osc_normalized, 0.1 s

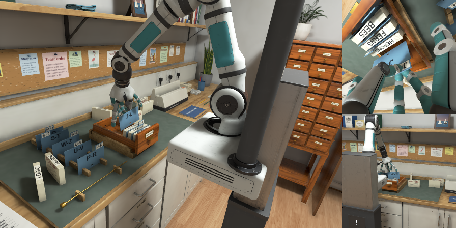R 523 20 1013, 17 -24 -96, 98 1 18, 0, tips 0 -3 144, 89 -29 145, 6 8 148, -5 8 148, -89 -29 145. Base. Camera -109 714 1410, 44 -81 -39, -85 -51 10

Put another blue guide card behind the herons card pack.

[-0.026, 0.002, -0.013, -0.002, -0.021, 0.014, 0.66, 0.000, 0.000, 0.000, 0.000, 0.000, 0.000, 0.000, 0.000, 0.000, 0.000, 0.000, 0.000, 0.000, 0.000, 0.000, 0.000, 0.000, 0.000]
